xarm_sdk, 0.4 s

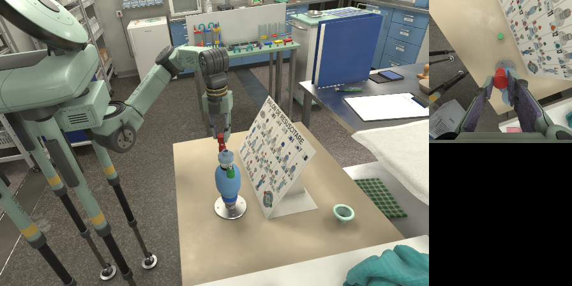R 593 -117 284, 0 0 -100, 89 -45 0, 27. Base. Camera 493 -862 767, 8 82 -57, 98 -16 -10
arm.set_servo_cartesian([593.0, -116.6, 284.3, -180.0, -0.2, 63.2])
arm.set_gripper_position(192)
base.move(0.0, 0.0, 0.0)

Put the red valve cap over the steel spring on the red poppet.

arm.set_servo_cartesian([593.1, -118.4, 280.8, -180.2, 0.0, 63.3])
arm.set_gripper_position(160)
